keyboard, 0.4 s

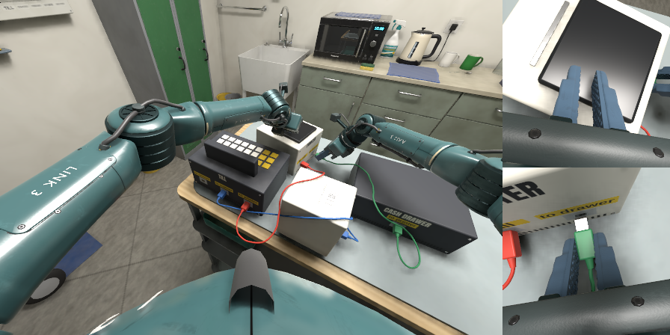R 267 483 551, -37 86 36, 69 -1 73, 17. L 126 375 569, 35 72 61, 87 -1 -49, 14. Base. Head 0 45. Camera 541, 0 71 71, 100 0 0

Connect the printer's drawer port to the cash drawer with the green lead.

R> f1 w1 x8
